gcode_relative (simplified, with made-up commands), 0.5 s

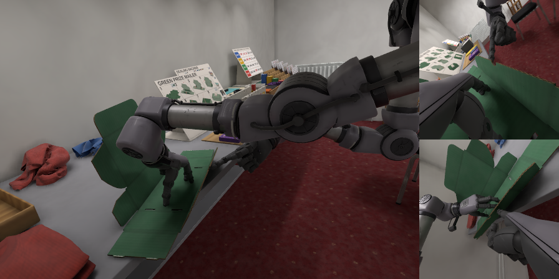R 465 -37 861, -3 100 9, 89 7 -46, 0, tips 31 82 89, 31 149 89, 5 40 64, -11 38 58, -27 36 55. L 646 17 798, 11 -5 -99, 21 98 -2, 96, tips 15 10 123, 26 -103 125, 5 -106 125, -11 -40 66, -27 -38 59. Base. Camera 394 534 1150, 25 -90 -36, -97 -23 -11

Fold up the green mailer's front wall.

T1 G91 G1 X20.5 Y-10.0 Z1.0 A-9.0 B9.9 C6.5 S0.0
T1 M100 (index) -0.9 -6.6 9.4
T2 M100 (thumb) 1.0 -0.8 0.5
T2 M100 (index) -0.4 -0.9 -0.6
